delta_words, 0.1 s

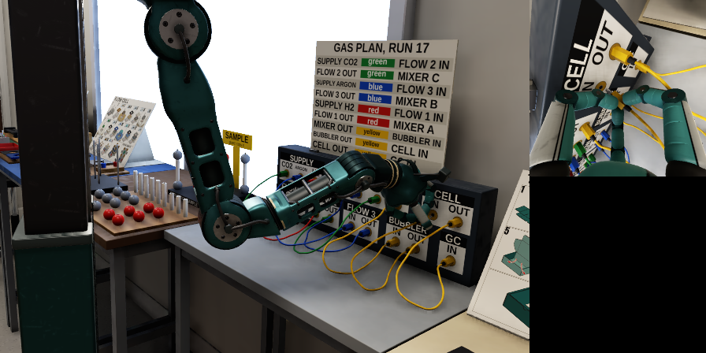R 357 324 1060, 58 74 34, -63 67 -39, 11, tips 0 -9 133, 15 8 137, -14 8 137. Base. Camera 456, 1 22 98, 100 -3 0

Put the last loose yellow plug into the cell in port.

R right 3 down 1 away 4 tipaway 1 ccw 4 tipright 1 close 11t500500500i490494493m511494493 B500500500
